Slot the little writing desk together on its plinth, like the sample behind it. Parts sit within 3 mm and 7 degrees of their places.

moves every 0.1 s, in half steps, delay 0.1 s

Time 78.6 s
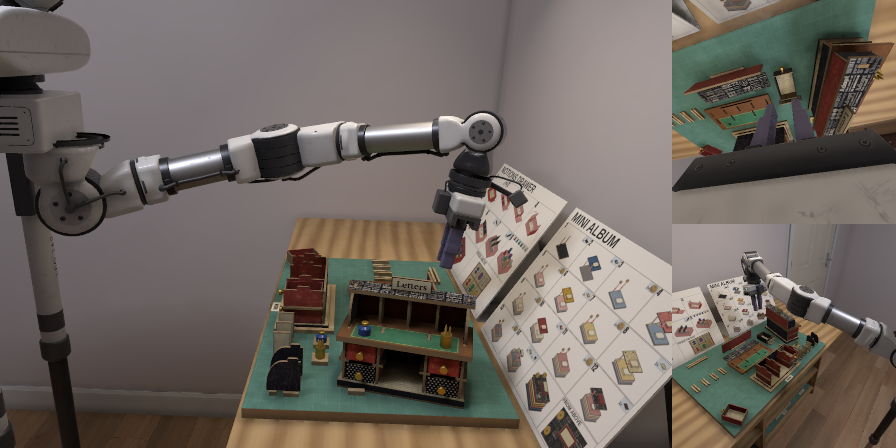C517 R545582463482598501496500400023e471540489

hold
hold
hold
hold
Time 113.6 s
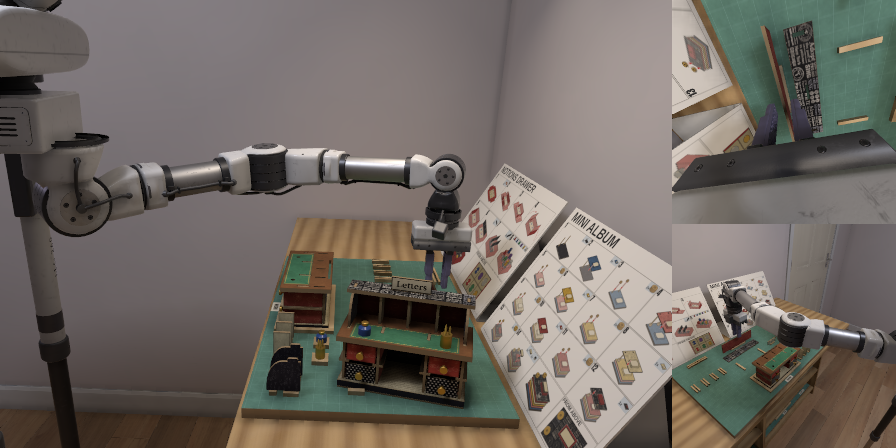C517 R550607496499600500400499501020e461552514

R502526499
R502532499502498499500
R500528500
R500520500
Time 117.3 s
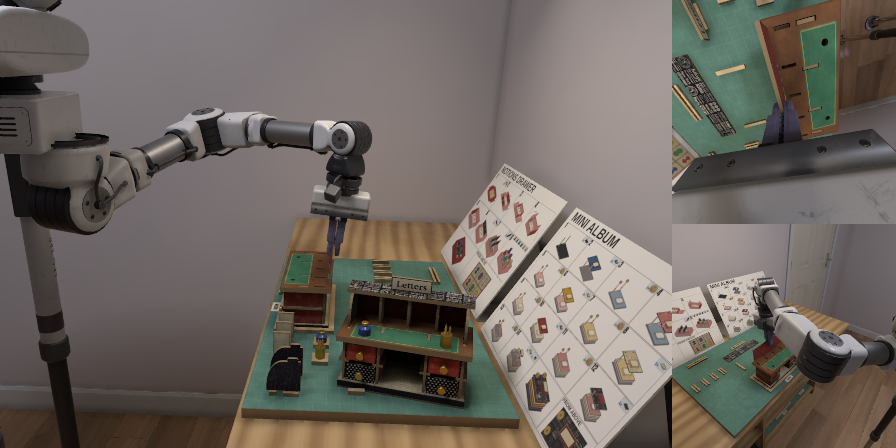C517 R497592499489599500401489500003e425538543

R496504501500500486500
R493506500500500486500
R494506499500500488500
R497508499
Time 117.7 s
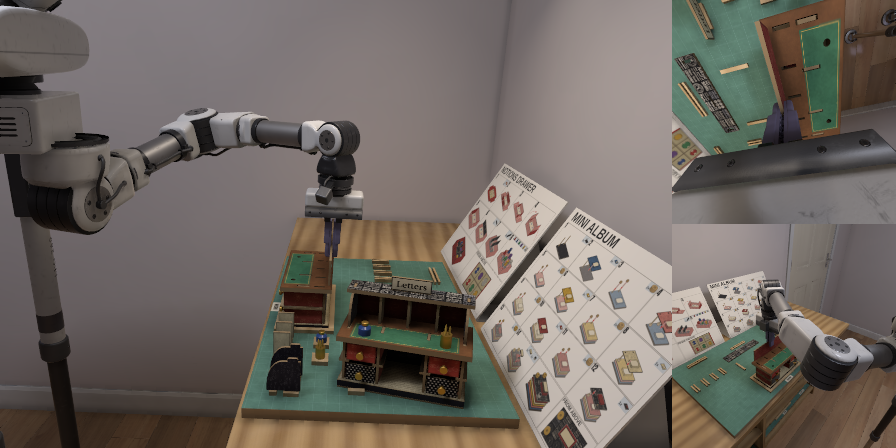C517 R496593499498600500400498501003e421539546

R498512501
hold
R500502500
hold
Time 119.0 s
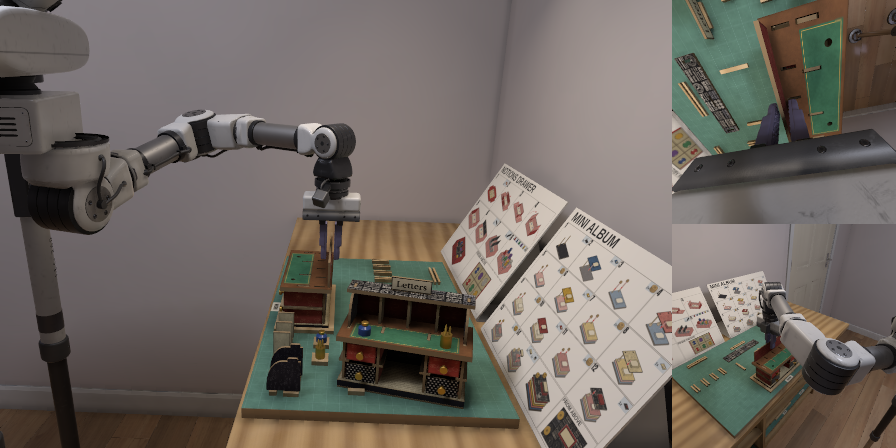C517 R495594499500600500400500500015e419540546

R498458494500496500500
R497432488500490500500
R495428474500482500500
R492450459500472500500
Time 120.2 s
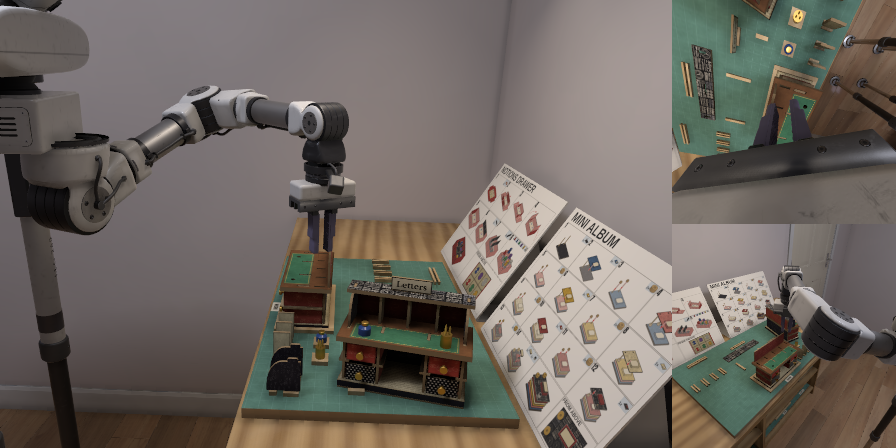C517 R491584476499600500415499448018e427528539

R489520447500462500500e528498481
R488518446500462500500e534512482
R488518446500462500503e537518483
R489520447500462500500
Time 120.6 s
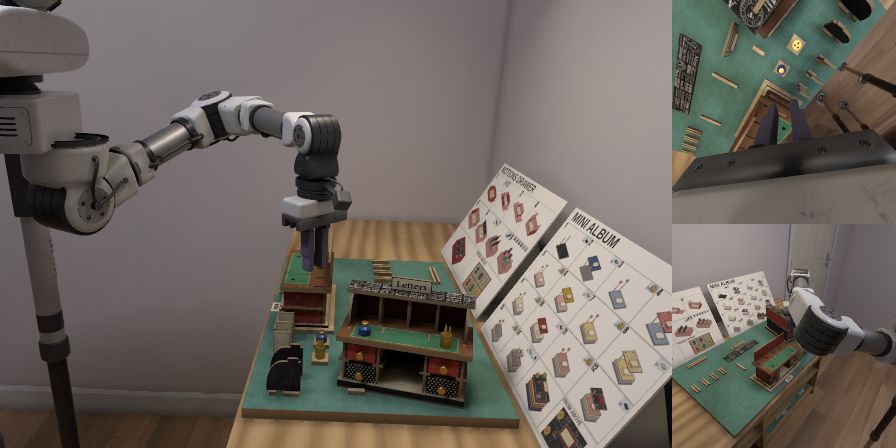C517 R488588465500600500432500427018e433530536

R489520447500462500500
R489518447500462500500
R489518447497462499500e530500473
R489520447497462499500e535520477
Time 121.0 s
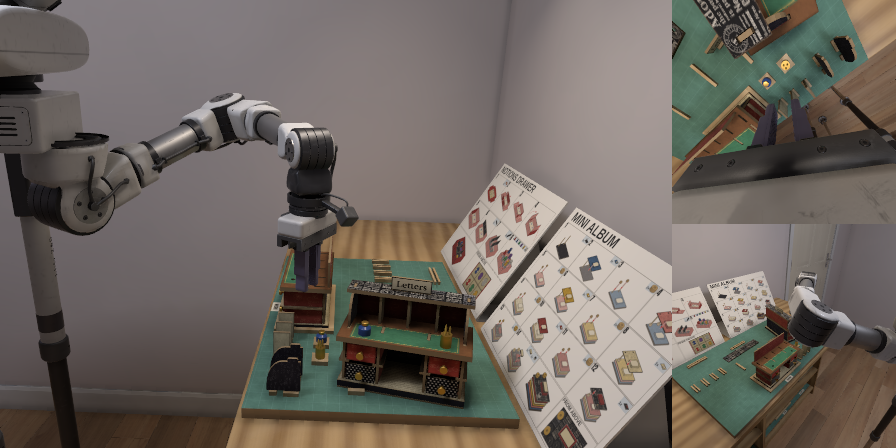C517 R486592454500600500455500411021e440529531

R488520446500462500500e540524474
R488522446500462500500
R490528449500464500500
R491536453500466500500
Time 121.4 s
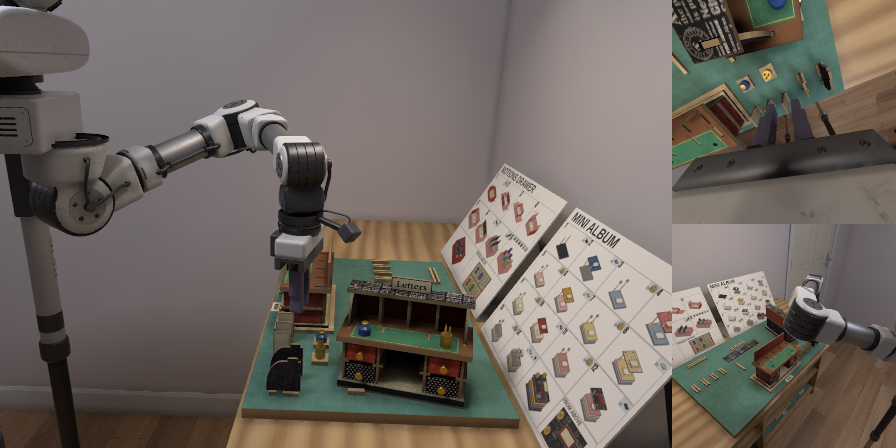C517 R484596442500600500481500402021e448532525

R491540465500476500500
R495536482500488500500
R498524494497496499500
R500510500
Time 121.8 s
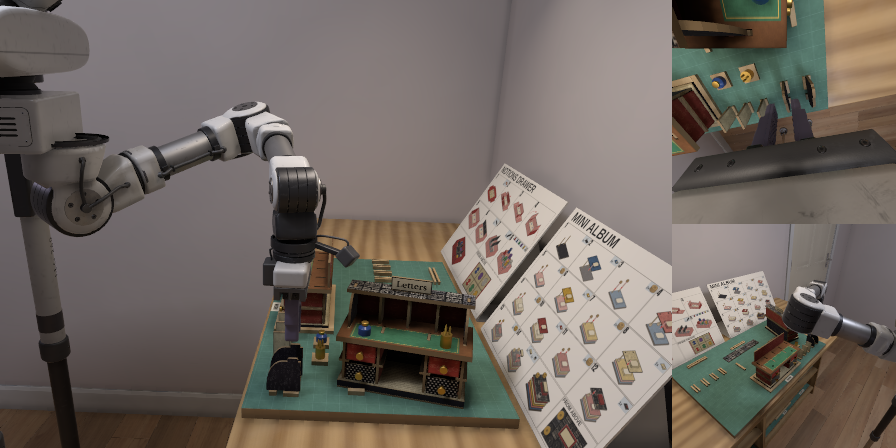C517 R482604435500600500499500400021e453533519

R501504502500500500500
R500500500
hold
hold
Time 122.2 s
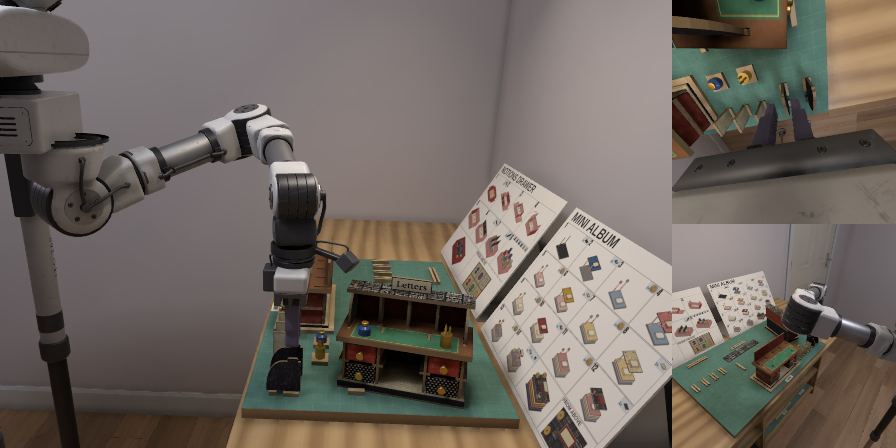C517 R482605435500600500500500400021e453534519

R500508500
R500516500
R502528499
R502536499
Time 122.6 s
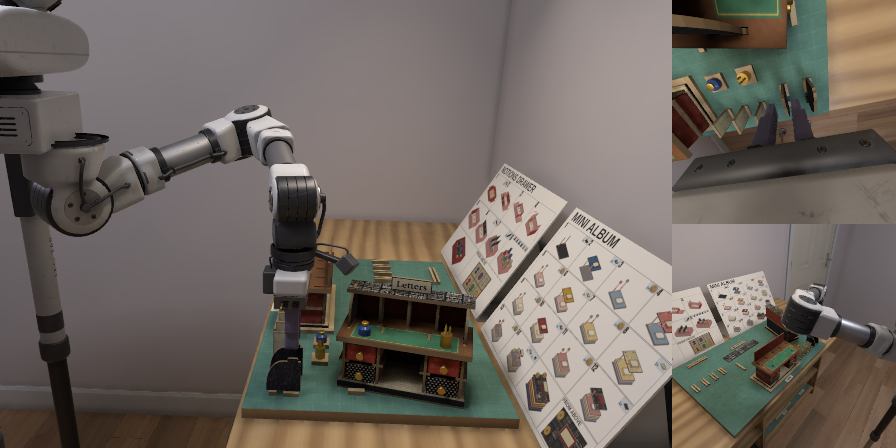C517 R482607435500600500500500400021e453534519

R502532499
R499520498
R500510500
hold
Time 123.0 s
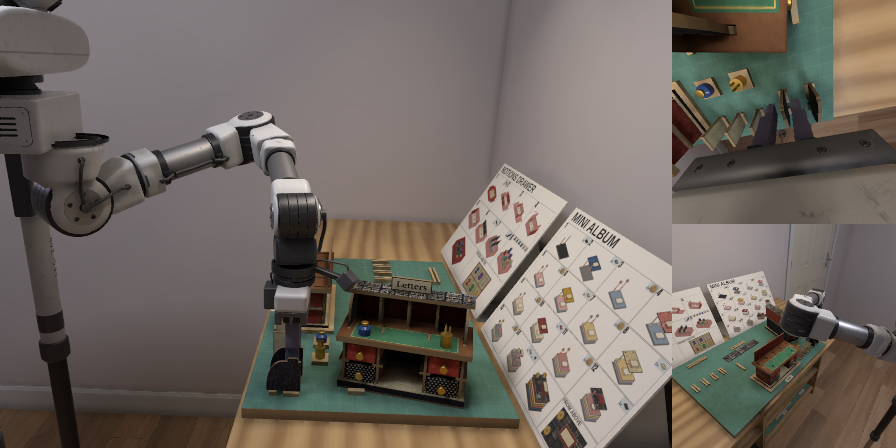C517 R483613434500600500499500400021e455537519

hold
R500500500500500500479
hold
hold
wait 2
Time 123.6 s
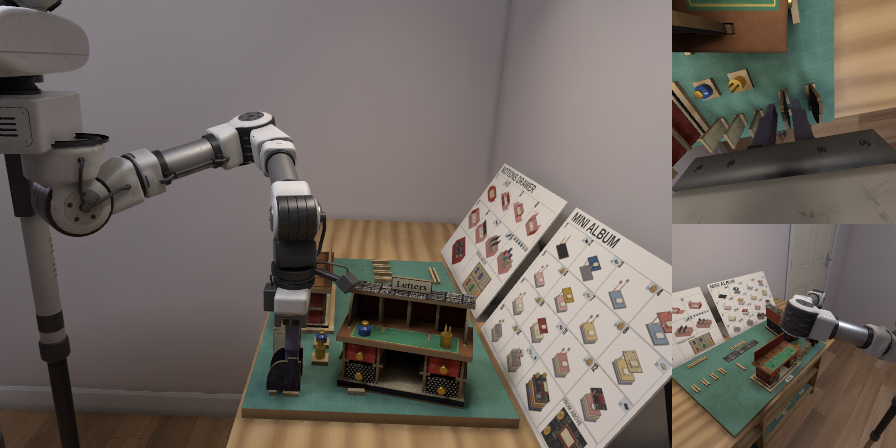C517 R483614435500600500499500400014e455537519

hold
R500498500
R500486500
R499470503
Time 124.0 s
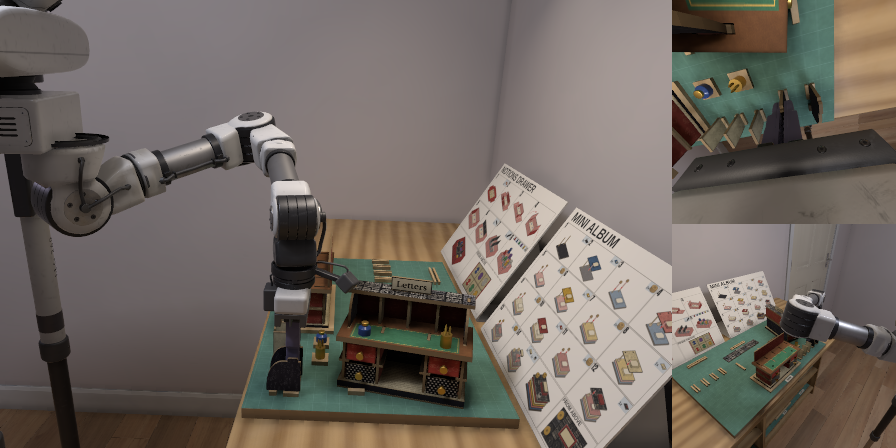C517 R483613435500600500499500400003e455537519

R502444513
R503422527
R505414547502500499500
R506420568503500501500
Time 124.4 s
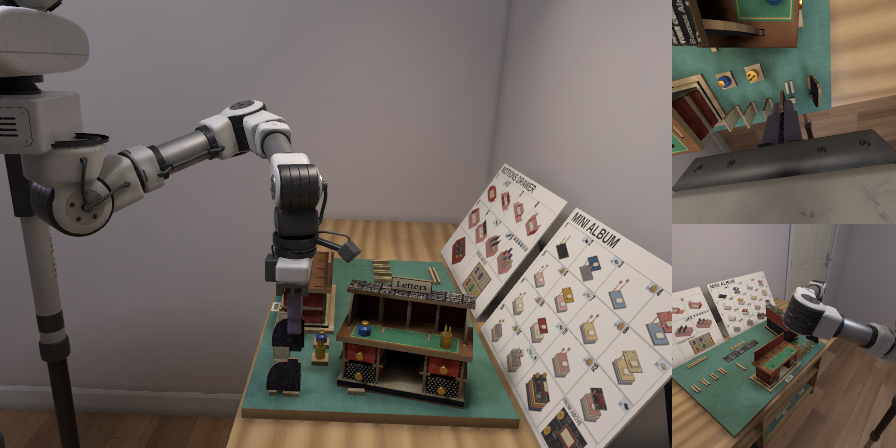C517 R483600438500600500499500400003e451532521

R510434587504500502500e448500551
R512450598504500502500e449526557
R512460605504500499500e445526555
R511462608504500499500
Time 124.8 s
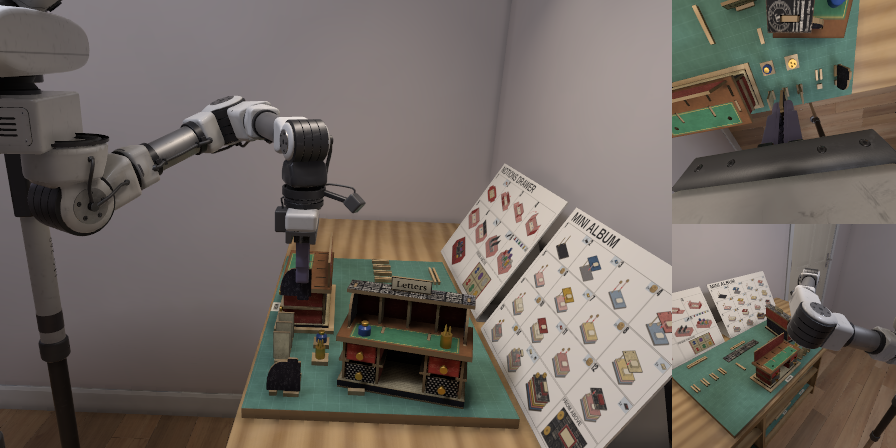C517 R485587457500600502499502400003e440531531

R511462608506500501500
R513464607506500501500e436480530
R513466607506500501500e437478525
R513464607
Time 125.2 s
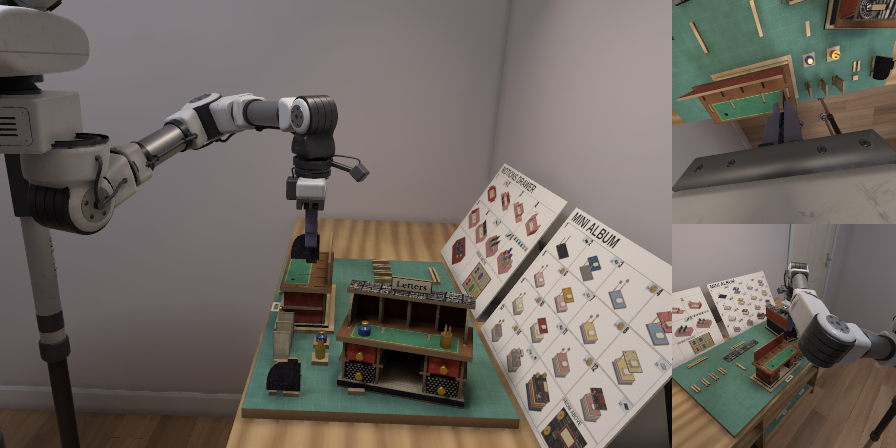C517 R487579480499600505499505400003e426531540

R512464605504500499500
R513466607504500499500
R511474608506500501500
R511492608
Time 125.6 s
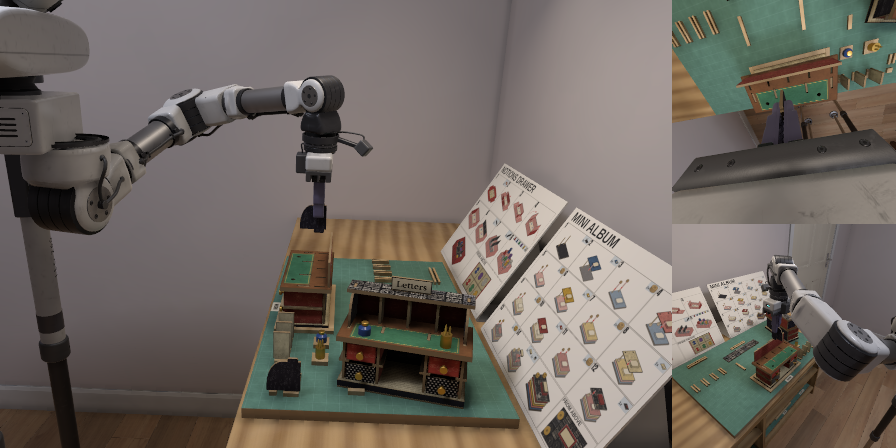C517 R489572502499600507499507400003e415529545

R509530590504500499500
R506566568
R505578537
R503572515
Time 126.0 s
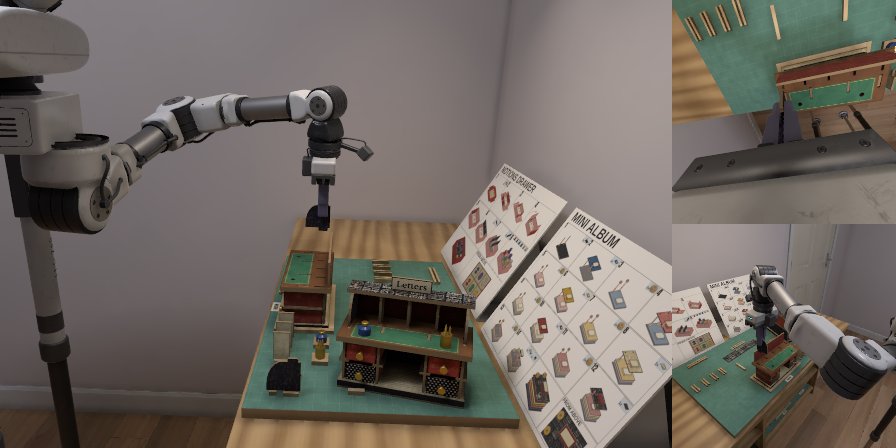C517 R491580520499600509499509400003e409533548

R501554502
R500538500
R500518500
hold
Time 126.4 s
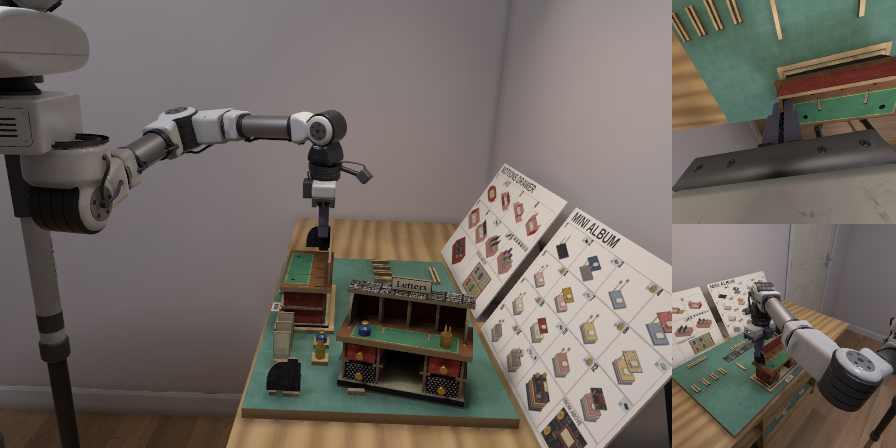C517 R491590521499600509499509400003e409539550

hold
R500500500
hold
R500502500501500502500
R502506499502500503500
R502508499
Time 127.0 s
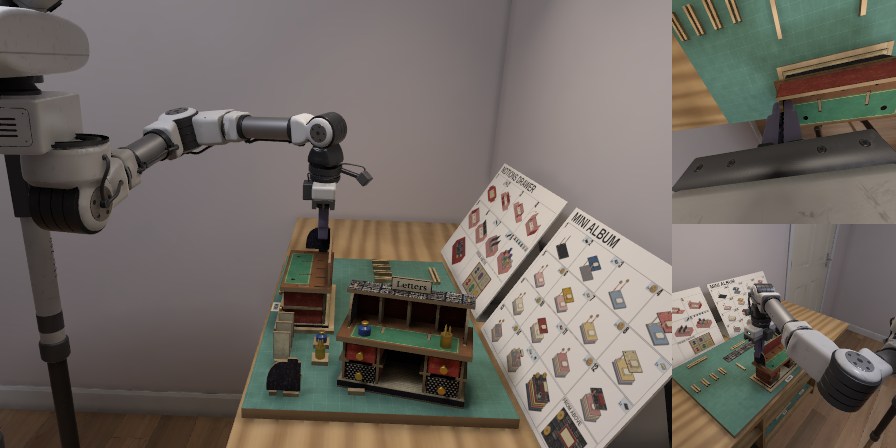C517 R491591521499600510499510400003e409539550

R501506497
R499502496
R499500496
R502502499497500499500
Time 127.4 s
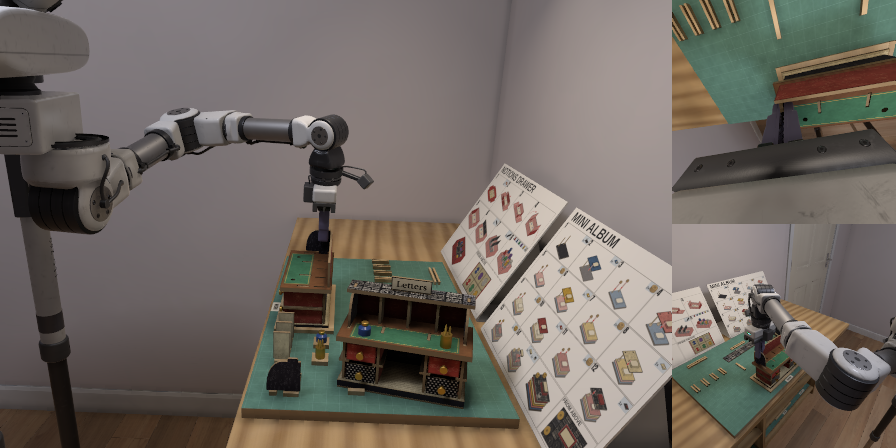C517 R491592520498599510499510401003e410539550

R501502504488500500500
R500504507484498501500
R500506507487498502500
R501508504493500500500
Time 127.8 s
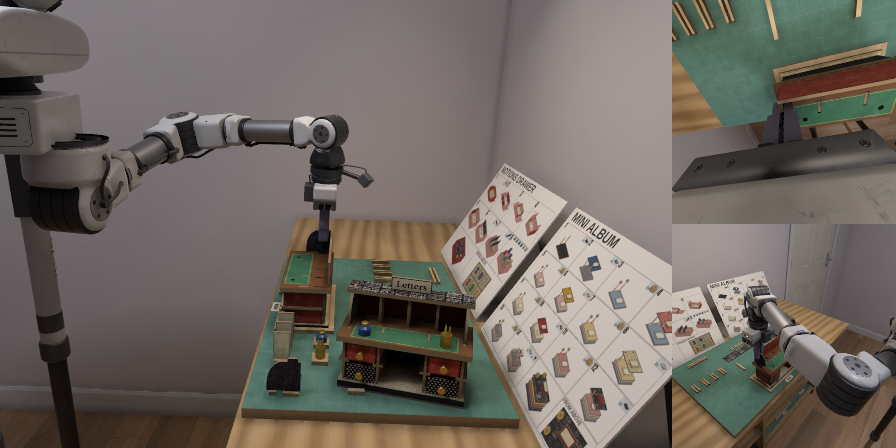C517 R491592521497600503500503400003e409542550

R499510503
hold
R500504500
hold
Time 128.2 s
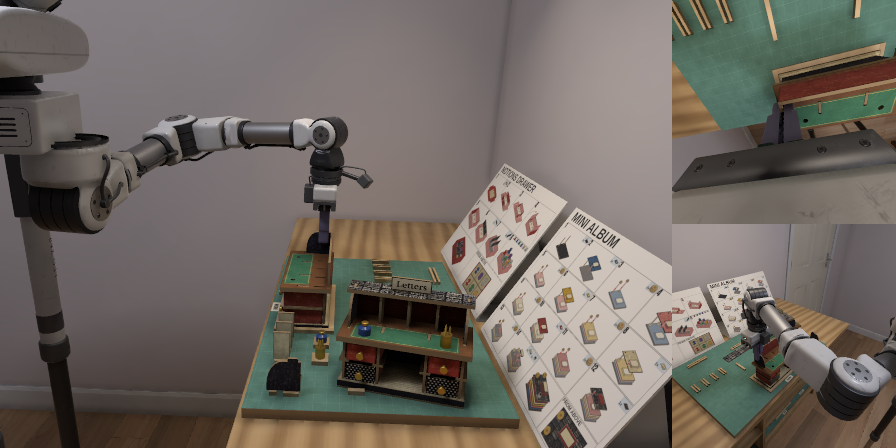C517 R491593521498600500500500400003e408543551

hold
R500504500500500500512
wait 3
R500502500
hold
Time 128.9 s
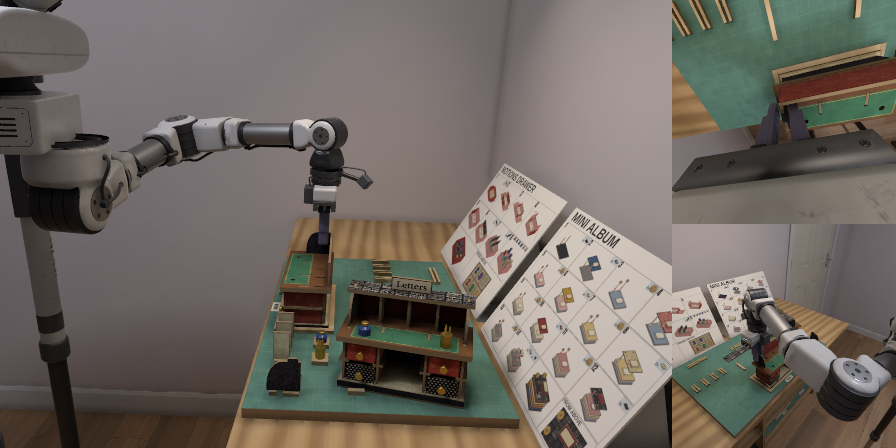C517 R491594521498600500500500400015e408544551

R500492500
R500480500
R499458496
R497432488
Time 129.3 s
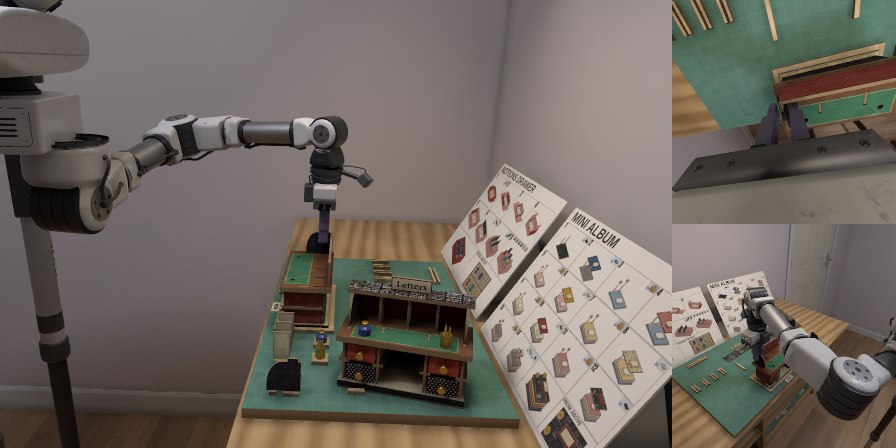C517 R491592521498600500500500400015e408543551

R491426468
R483440437
R476470413
R474502402e520496494
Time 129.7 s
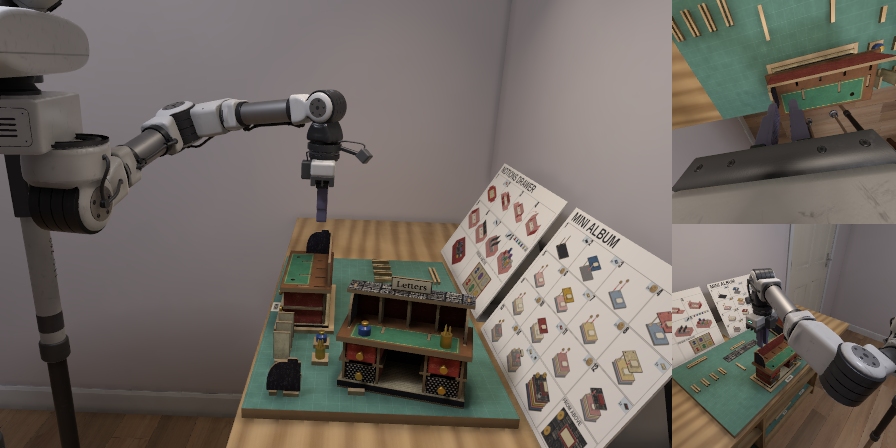C517 R489578514498600500500500400015e409535549

R473526398499500498500
R473536398
R473538401497500499503
R473538401
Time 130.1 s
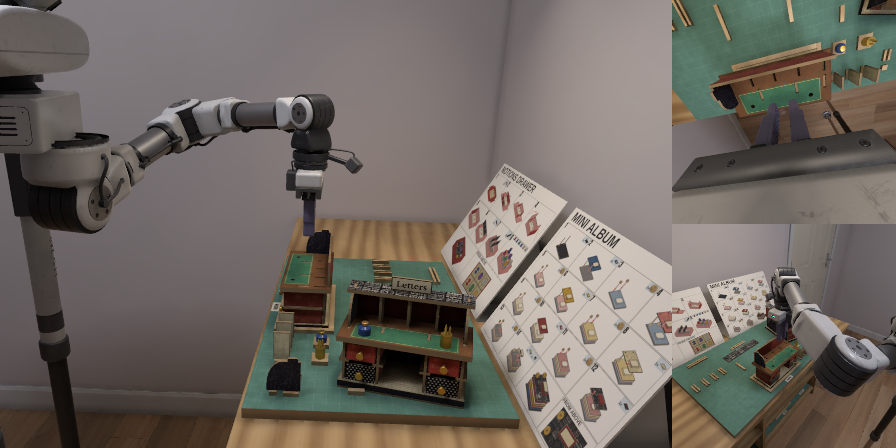C517 R484582493499600501500501400015e414534547

R474546402
R476554408499500498500
R481564424
R485574445
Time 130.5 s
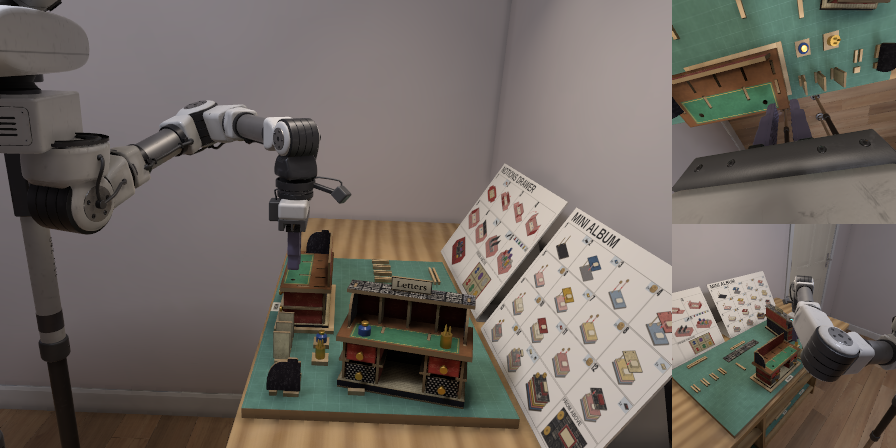C517 R479591473499600500500500400018e423535543

R491570468
R496550486
R499528498
hold
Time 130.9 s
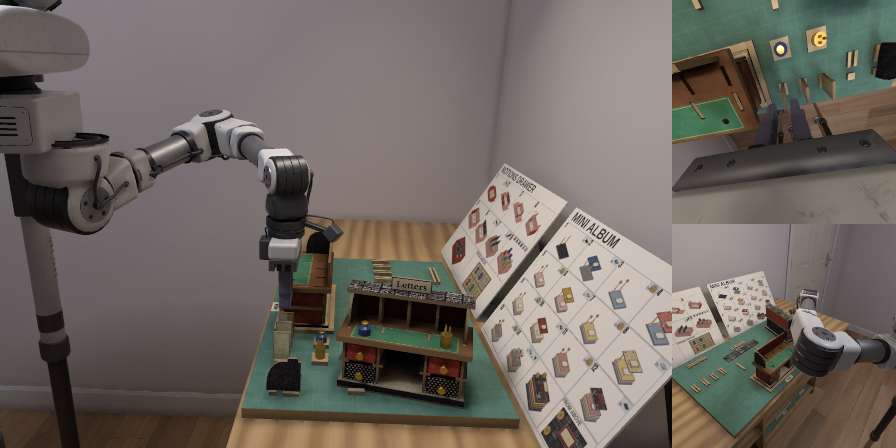C517 R477605464500600500500500400018e430539541

hold
hold
hold
R502506499
R502514499
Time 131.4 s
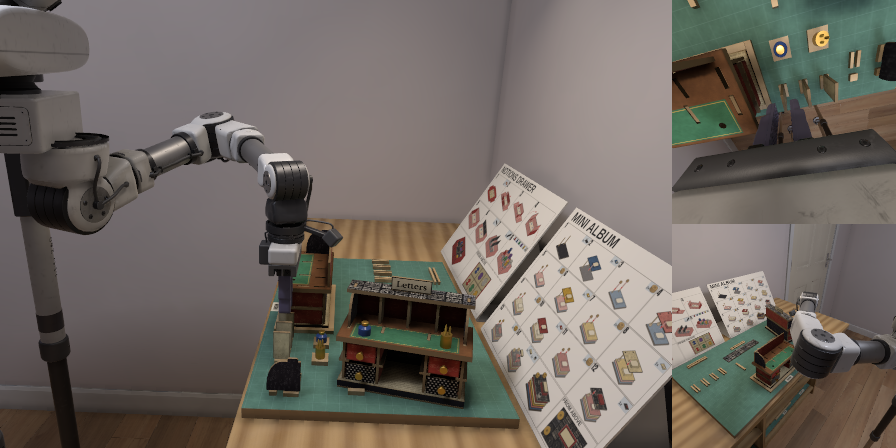C517 R477606465500600500500500400018e430540541

R500524500
R500530500
R499528498500498500500
R502518499
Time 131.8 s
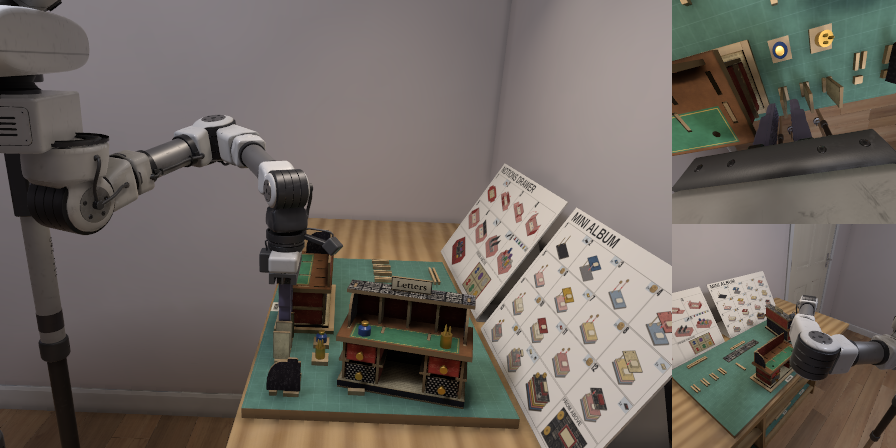C517 R477611465500600500500500400018e431542541

R500510500
hold
hold
R500498500500500500482
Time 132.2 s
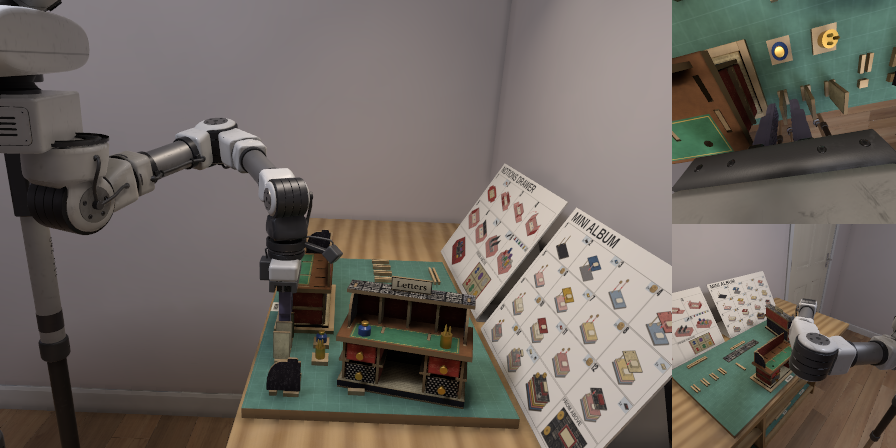C517 R477614464500600500501500400018e431543541

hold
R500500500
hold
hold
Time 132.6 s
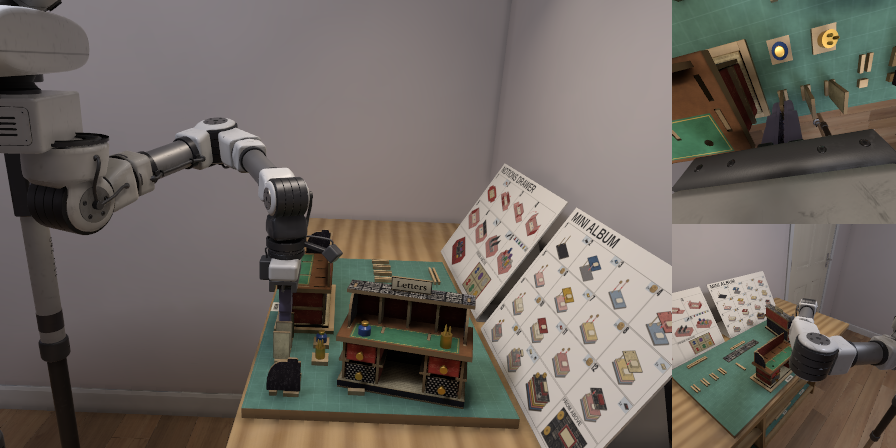C517 R477614464500600500501500400003e431543541

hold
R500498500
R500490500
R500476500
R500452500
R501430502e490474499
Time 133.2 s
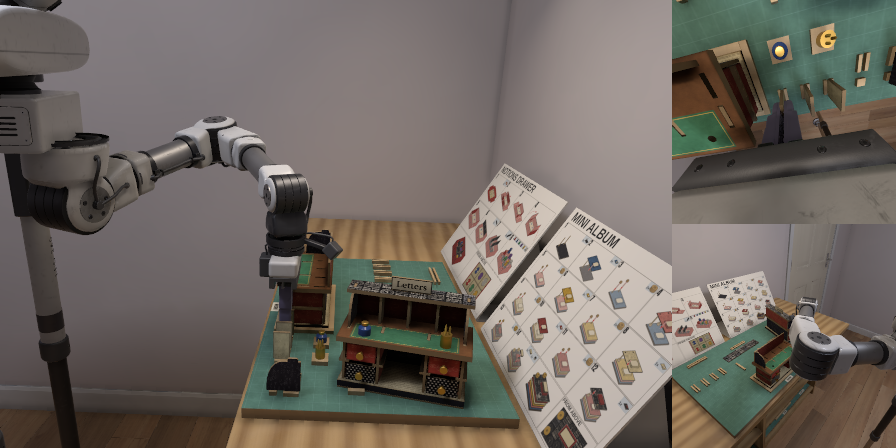C517 R477611464500600500501500400003e431542541

R503414508
R505406518
R511408536503500501500
R517418551506500501500
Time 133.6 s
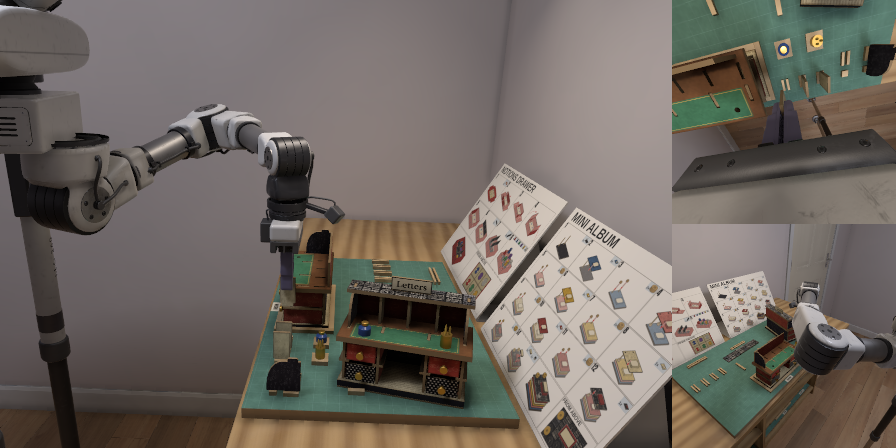C517 R477594466500600500501500400003e427535541

R522434569506500501500
R525446582506502501500
R528458589506502501500
R530468593508500502500
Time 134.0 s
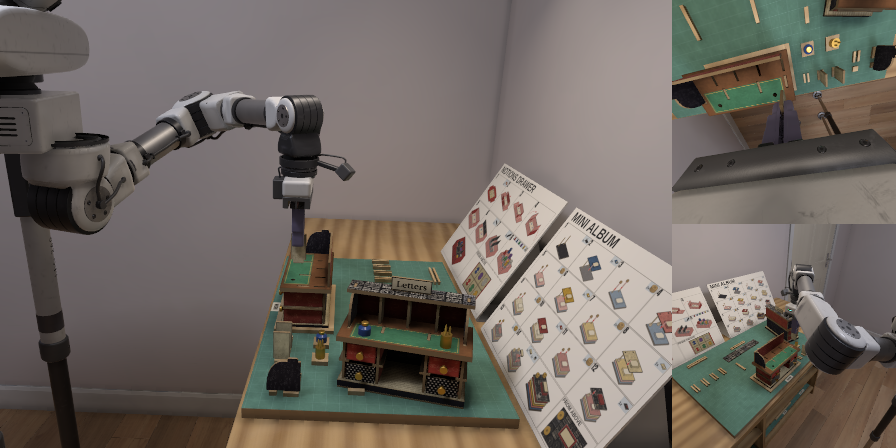C517 R482579480500600503500503400003e420530543

R531480594508500502500
R531492594507500500500
R527522585507500500500
R521552568
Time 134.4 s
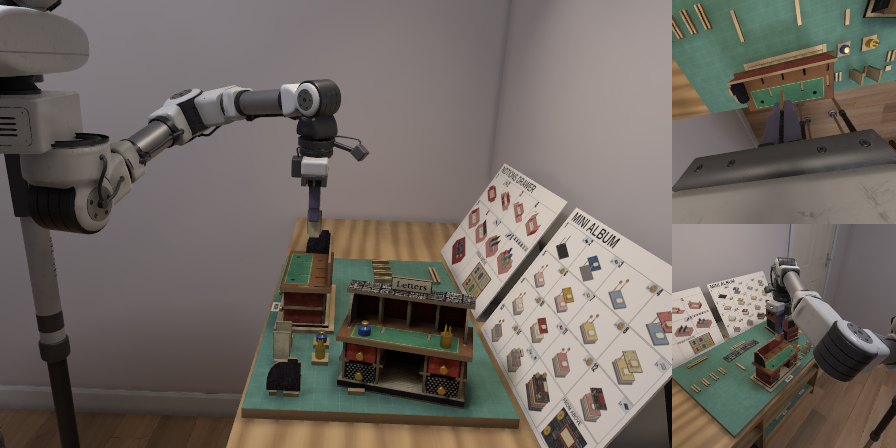C517 R488574500498600507500507400003e415529545

R514568539e497540514
R507564517502500499500e500538512
R502548503
R499532498
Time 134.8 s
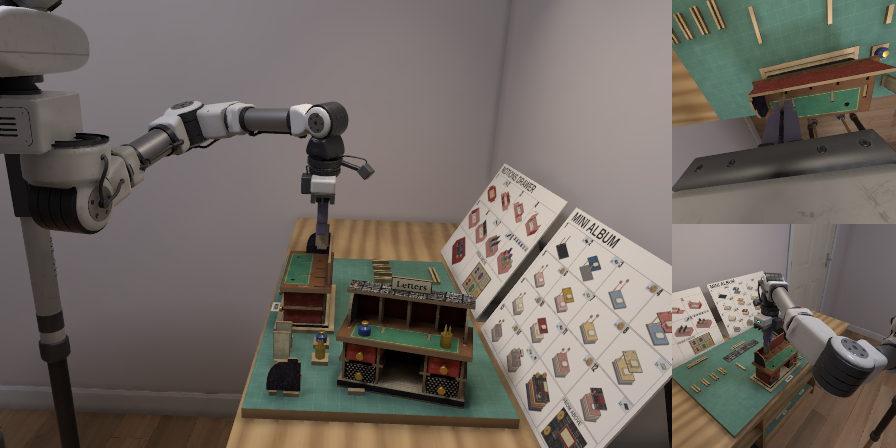C517 R491586510498600510500510400003e414536548

R499516498
hold
hold
R500500500
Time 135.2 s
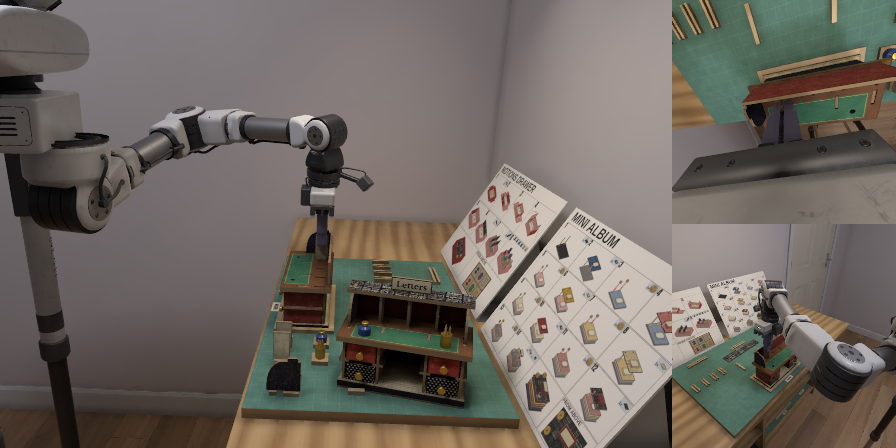C517 R491591509498599510500510400003e414538548

hold
R502504499500502500500
R504506499502502499500
R503506498
R502502496
R501504494
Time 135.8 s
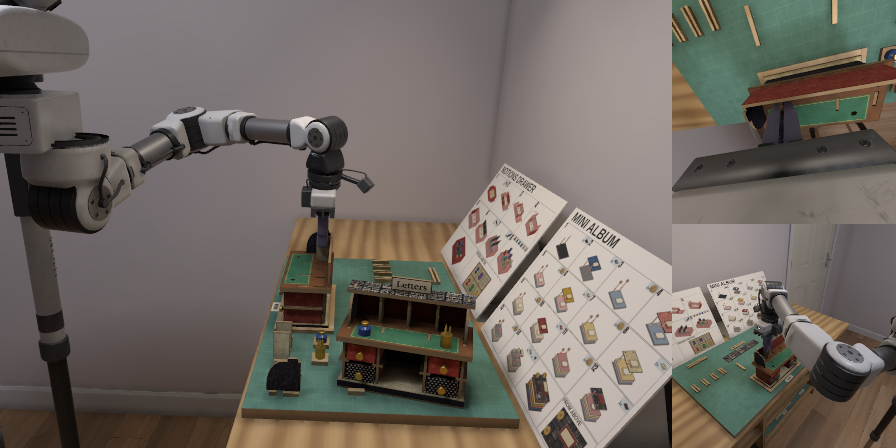C517 R491591509499599511499511401003e414538548

R499504496498500501500
R498502501493500500500
R500502507486500500500
R501506509484500501500
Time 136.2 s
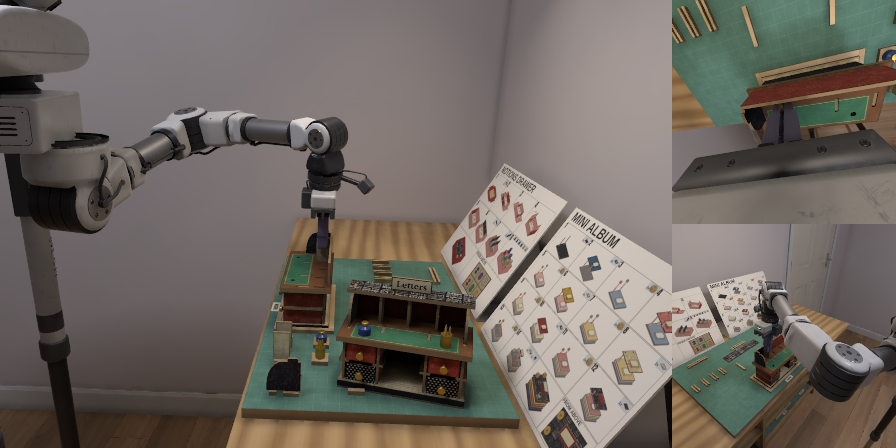C517 R491592509499600509499509400003e414539548

R502508506488500500500
R499510503
R501510502
hold
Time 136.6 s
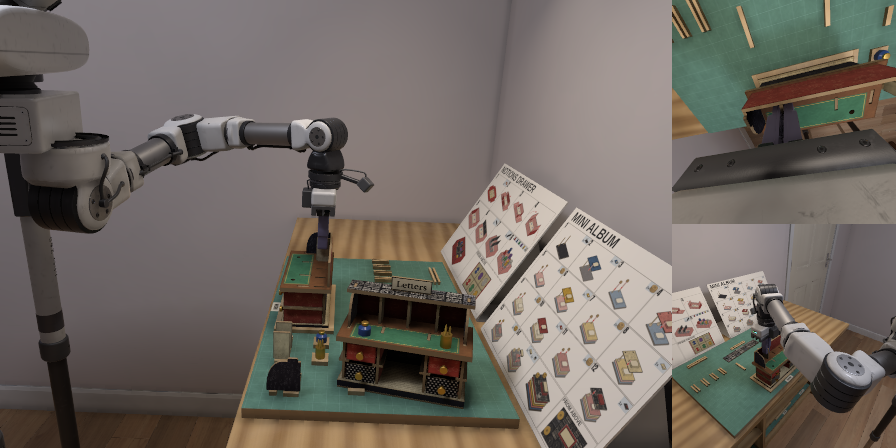C517 R491593510499600500499500400003e412543550

R500504500
hold
hold
R500504500501500502512
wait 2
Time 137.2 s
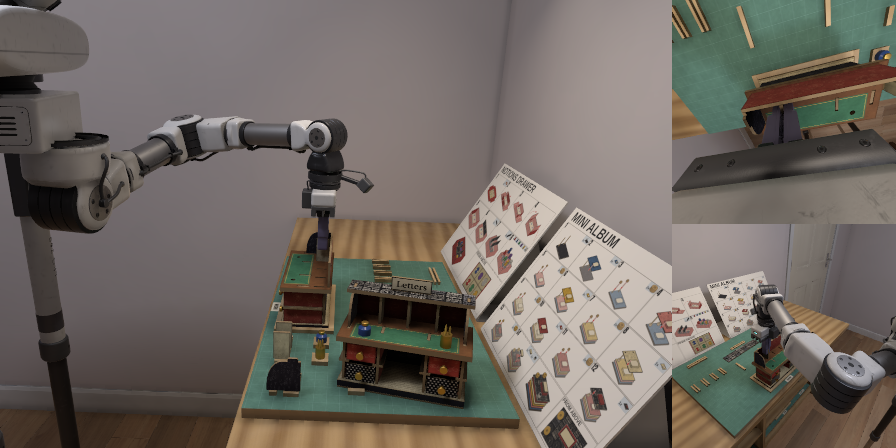C517 R491593510499600500499500400003e412543550

hold
hold
hold
R500492500
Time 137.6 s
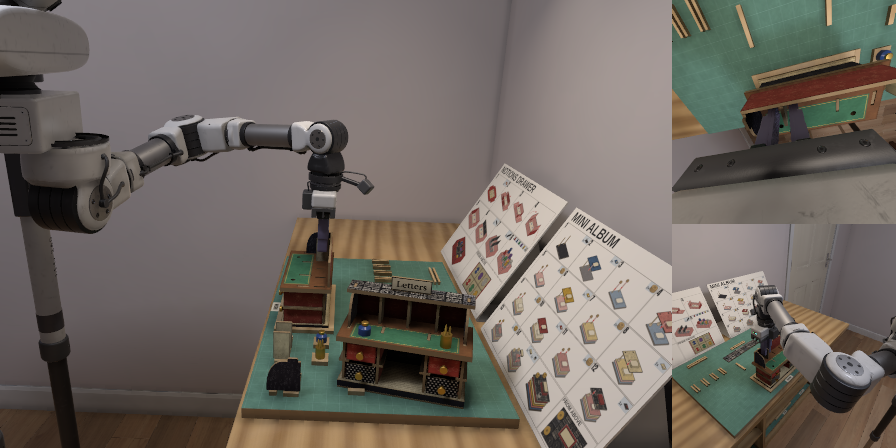C517 R491594510498600501499501400015e412543550

R500480500
R498458494
R495436482
R487446456499500498500
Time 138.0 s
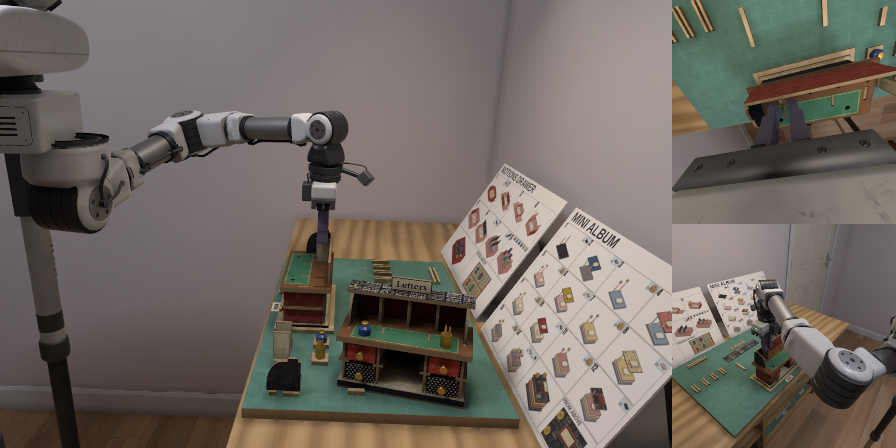C517 R491588509498600501499501400015e412541549

R478486423
R474520402
R472534396
R471538397497500499503
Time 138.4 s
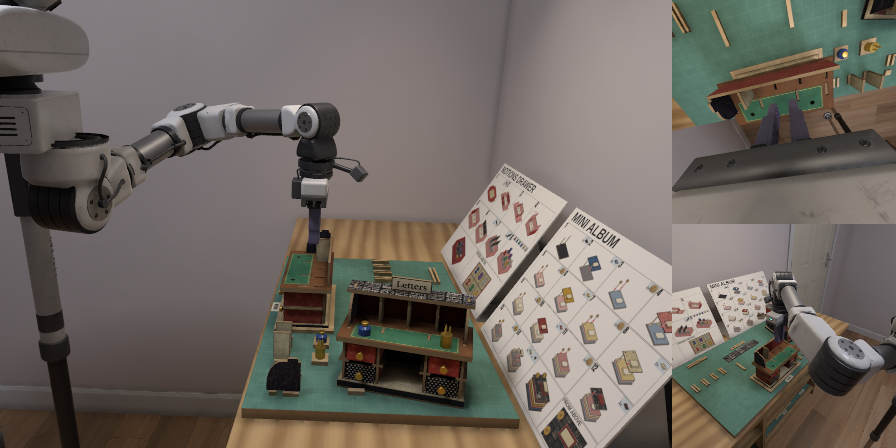C517 R487585493499600501499501400015e415536547

R469540398
R472540399
R473540398e563506468
R473544405e561512469
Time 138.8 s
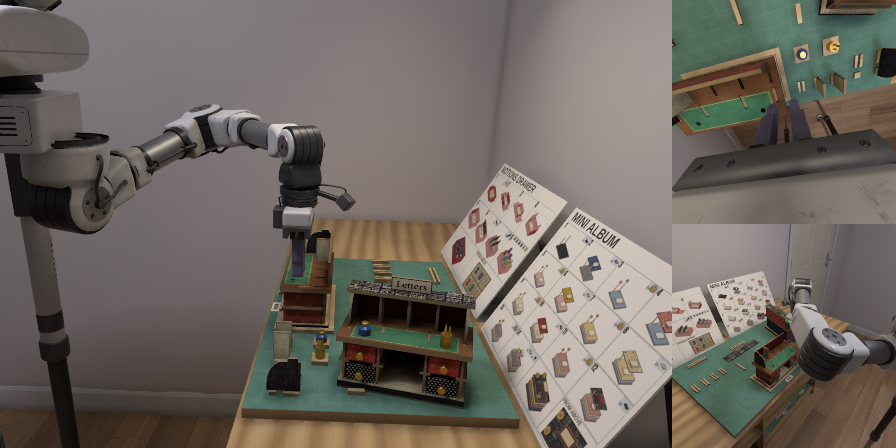C517 R481594471499600500499500400018e425537543

R478552419499500498500
R484550443
R493542471
R497526492
